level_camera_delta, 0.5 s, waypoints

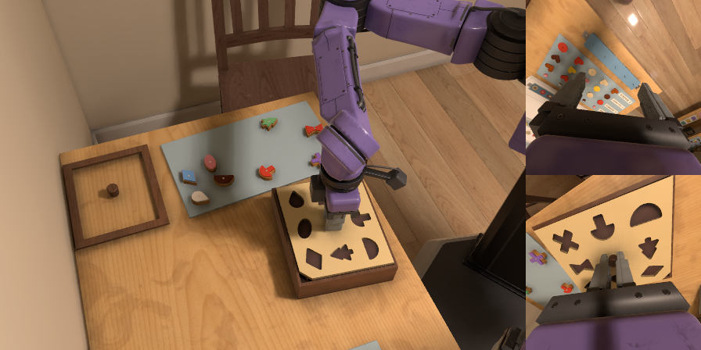R 125 818 525, 0 100 0, 8 0 -100, 15. L 319 666 187, 0 100 0, 80 0 -59, 94. Base. Camera 1694, 0 80 61, 100 0 0

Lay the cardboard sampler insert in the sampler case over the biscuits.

R500504500500500500493 L500500500 B500500500
